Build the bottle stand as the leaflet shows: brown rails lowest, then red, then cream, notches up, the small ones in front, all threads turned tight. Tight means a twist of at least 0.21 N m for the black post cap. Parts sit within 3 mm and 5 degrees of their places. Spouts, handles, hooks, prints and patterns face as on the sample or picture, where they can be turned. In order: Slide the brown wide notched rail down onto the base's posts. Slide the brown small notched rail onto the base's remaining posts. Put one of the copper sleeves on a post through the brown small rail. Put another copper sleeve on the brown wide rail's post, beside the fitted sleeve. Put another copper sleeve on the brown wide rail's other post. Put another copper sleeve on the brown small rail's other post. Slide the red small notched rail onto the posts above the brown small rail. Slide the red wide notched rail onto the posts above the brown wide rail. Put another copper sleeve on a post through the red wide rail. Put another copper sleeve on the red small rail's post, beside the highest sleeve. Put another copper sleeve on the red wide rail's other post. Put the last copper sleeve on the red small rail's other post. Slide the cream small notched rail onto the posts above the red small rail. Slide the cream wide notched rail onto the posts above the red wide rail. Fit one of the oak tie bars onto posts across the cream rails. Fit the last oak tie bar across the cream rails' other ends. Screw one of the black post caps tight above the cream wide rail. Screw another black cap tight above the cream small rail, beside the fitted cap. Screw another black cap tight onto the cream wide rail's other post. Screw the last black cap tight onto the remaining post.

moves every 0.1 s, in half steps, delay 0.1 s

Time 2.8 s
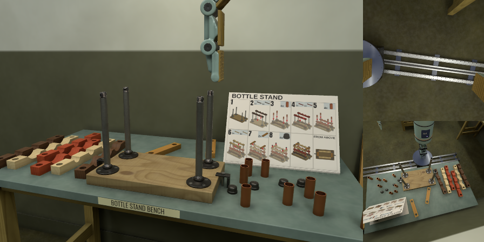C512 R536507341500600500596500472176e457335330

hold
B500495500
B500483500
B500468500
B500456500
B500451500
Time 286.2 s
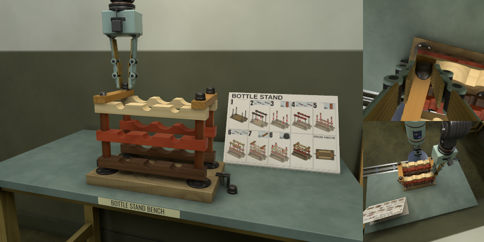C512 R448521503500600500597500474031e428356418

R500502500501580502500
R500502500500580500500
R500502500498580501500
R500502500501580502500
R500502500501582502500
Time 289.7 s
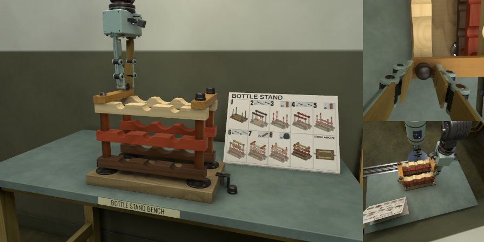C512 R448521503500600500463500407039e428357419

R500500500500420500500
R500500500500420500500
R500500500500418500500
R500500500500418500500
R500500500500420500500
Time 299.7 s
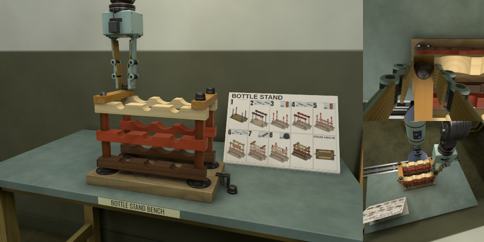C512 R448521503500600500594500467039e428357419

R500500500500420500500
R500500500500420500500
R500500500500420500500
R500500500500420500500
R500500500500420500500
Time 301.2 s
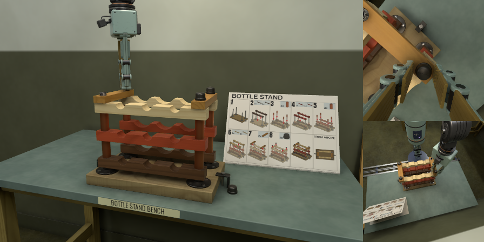C512 R448521503500600500461500592039e428357419

R500500500500418500500
R500500500500420500500
R500500500500430500481
R500500500500462500500
R500500500500492500500
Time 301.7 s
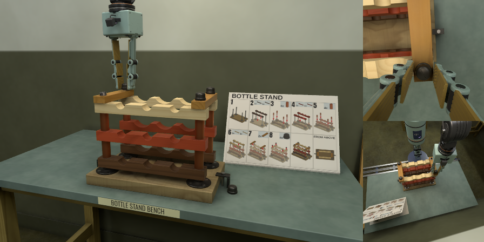C512 R448521503500600500410500544039e428357419

R500500500500508500500
R500500500500520500500
R500500500500548500500
R500500500500572500500
R500500500501580502500
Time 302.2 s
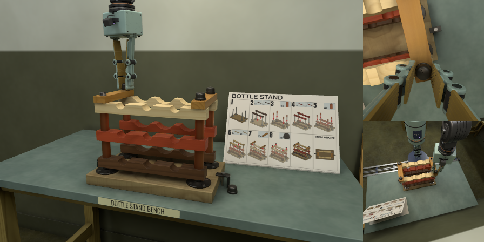C512 R448521503500600500430500571031e428357419

R500500500501580502500
R500500500500580500500
R500500500500580500500
R500500500500580500500
R500500500498580501500
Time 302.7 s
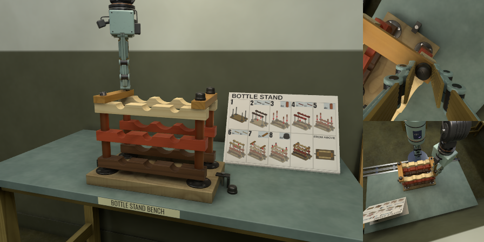C512 R448521503500600500491500600031e428357418

R502500499500580500500
R502500499500580500500
R502500499500580500500
R500500500500580500500
R500500500500578500500
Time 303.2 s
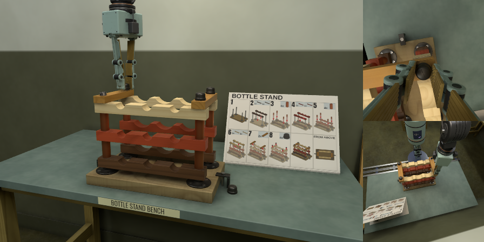C512 R448521503500600500563500578030e428357418

R502500499498580501500
R502500499498580501500
R502500499500580500500
R499500498499580498500
R499500498499580498500
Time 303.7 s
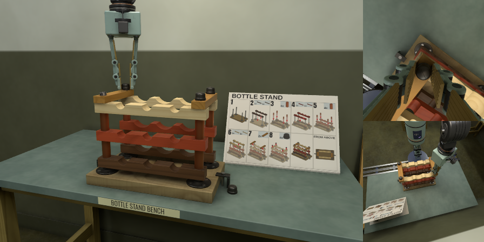C512 R448521503500600501599500513030e428357419

R499500498498580501500
R500500497500580500500
R500500497500580500500
R499500498500580500500
R499500498498580501500
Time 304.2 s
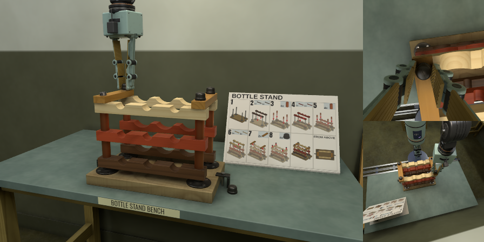C512 R448522503501600500580500440030e428357419

R499500498498580501500
R499500498500580500500
R499500498500580500500
R499500498500578500500
R499500498501578502500
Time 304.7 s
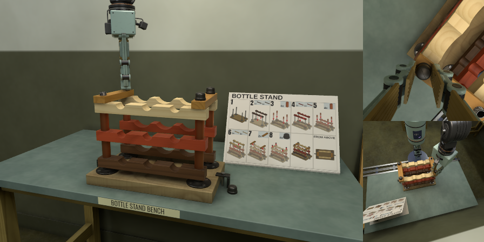C512 R448522503501600500516500401030e428357419

R499500498501580502500
R500500500500580500500
R500500500500580500500
R500500500500580500500
R500500500501580502500
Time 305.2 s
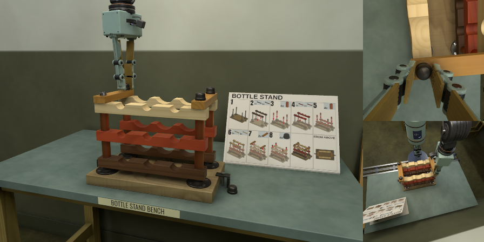C512 R448522503501600500444500417030e428357419

R500500500501580502500
R500500500500580500500
R500500500498580501500
R500500500500580500500
R500500500500564500500
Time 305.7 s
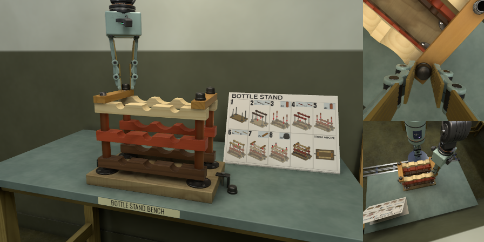C512 R448522503500600500401500487030e428357419

R500500500500532500500
hold
hold
R500500500500500500510
R500500500500500500508
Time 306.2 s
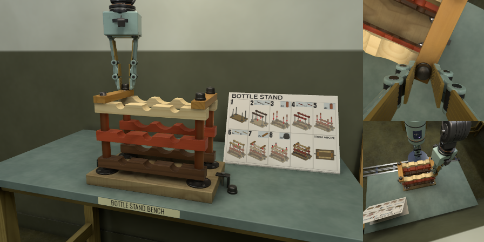C512 R448522503500600500400500501030e428357419

hold
hold
R500500500500496500500
R500500500500470500500
R500500500500438500500
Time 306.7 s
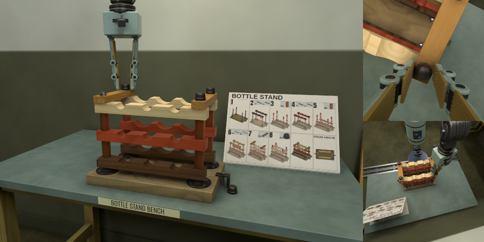C512 R448522503500600500400500497039e428357419

R500500500500422500500
R500500500500418500500
R500500500500418500500
R500500500500418500500
R500498500500420500500
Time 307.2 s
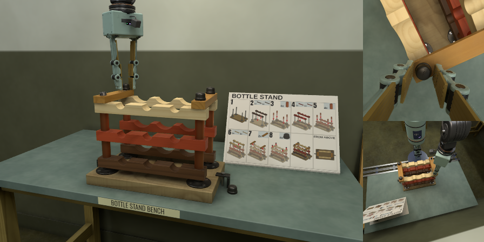C512 R448522503500600500428500430039e428357419

R500498500500420500500
R500500500500420500500
R500502500500420500500
R500500500500420500500
R500500500500418500500
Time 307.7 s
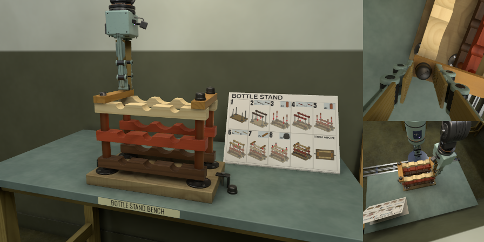C512 R448522503500600500497500400039e428357419

R500500500498418501500
R500500500498420501500
R500500500500420500500
R500500500500420500500
R498500501500420500500
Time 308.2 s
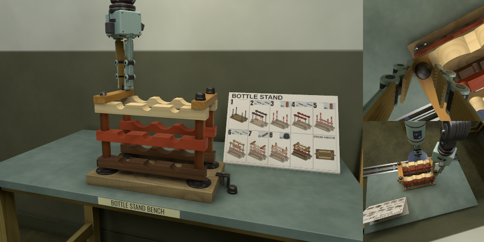C512 R448522503500600500568500427039e428357419

R500500500500420500500
R500500500500420500500
R500500500500420500500
R500500500500418500500
R500498500500418500500
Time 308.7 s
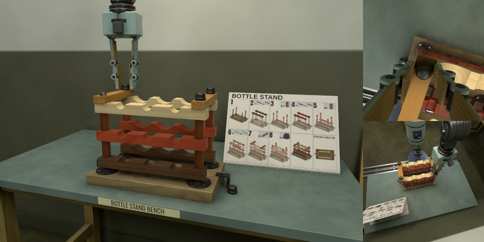C512 R448522503500600500600500495039e428357419

R500500500500420500500
R500502500500420500500
R500500500500420500500
R500500500500420500500
R500500500500420500500
